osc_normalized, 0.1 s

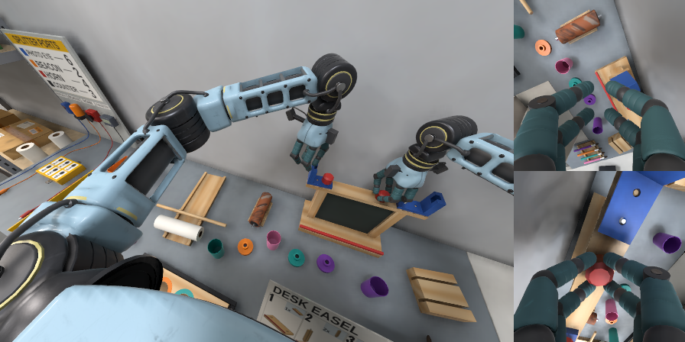R 548 -213 257, 1 0 -100, -90 -43 -1, 7, tips 20 -11 129, 19 12 130, -19 12 130, -19 -12 130. L 501 33 347, 0 0 -100, 91 -42 0, 12, tips 19 14 131, 19 -14 131, -19 -14 131, -19 14 131. Base. Head 23 48. Camera 128 30 690, 62 26 -74, 39 -92 0

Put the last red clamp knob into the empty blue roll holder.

[0.002, 0.001, 0.070, 0.000, 0.000, 0.000, 1.00, 0.000, 0.000, 0.000, 0.000, 0.000, 0.000, 0.000, 0.000, 0.000, 0.000, 0.000, 0.000, 0.000, 0.000, 0.000, 0.000, 0.000, 0.000, 0.78, 0.000, 0.000, 0.000, 0.000, 0.000, 0.000, 0.000, 0.000, 0.000, 0.000, 0.000, 0.000, 0.000, 0.000, 0.000, 0.000, 0.000]
